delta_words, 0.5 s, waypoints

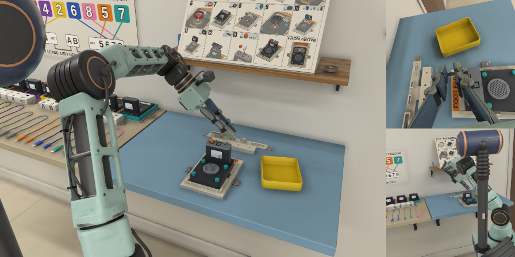R 103 455 829, 67 72 -16, -25 2 -97, 15. Base. Camera 578, 0 48 88, 100 1 0

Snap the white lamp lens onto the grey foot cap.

R left 37 up 2 near 26 tipnear 1 cw 11 close 15 B500500500
